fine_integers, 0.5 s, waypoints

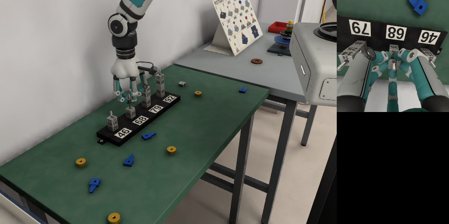R 635 -112 98, 0 0 -100, 93 38 0, 23, tips 0 -19 145, 16 -6 146, 12 16 146, -11 15 146, -15 -5 146. Base. Camera 295 741 599, 20 -83 -53, -97 -22 -2
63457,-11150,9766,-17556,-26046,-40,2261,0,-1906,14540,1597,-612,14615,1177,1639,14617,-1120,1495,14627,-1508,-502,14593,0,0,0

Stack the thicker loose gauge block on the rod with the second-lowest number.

63419,-11176,7353,-17572,-26061,-47,805,-200,-805,13940,-353,220,13366,-144,-237,13231,562,-317,13126,-201,481,13694,-2,-19,0
